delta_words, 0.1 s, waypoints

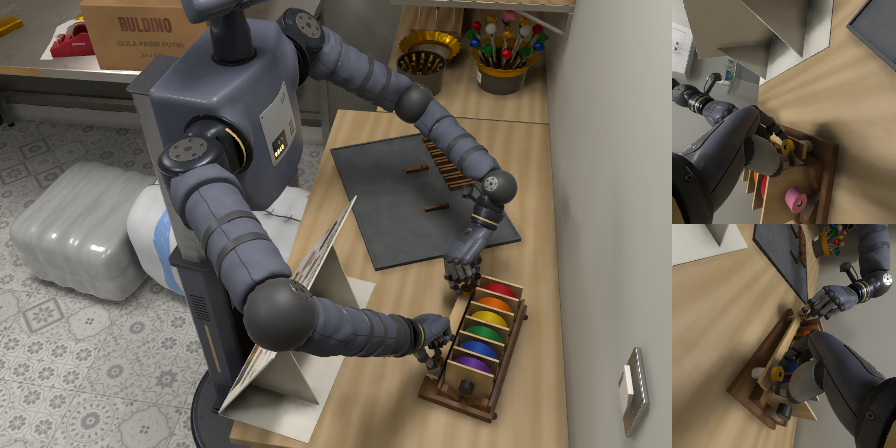R 148 1090 747, 42 90 -13, 29 0 96, 14, tips 11 24 125, 17 62 125, 6 44 63, -10 42 56, -22 42 51. L 232 1092 929, 18 90 -39, 91 0 42, 11, tips 16 -30 124, 15 -67 125, 6 -43 64, -9 -40 58, -22 -40 52. Base. Camera 1170, -3 69 72, 100 4 0

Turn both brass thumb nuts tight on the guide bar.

R left 1 near 1 ccw 5 open 1t502499500i501503500m500500500r500500500l500500501 L up 1 away 1 ccw 9 open 2t500502500i500498500m500500500r500500500l501500500 B500500500
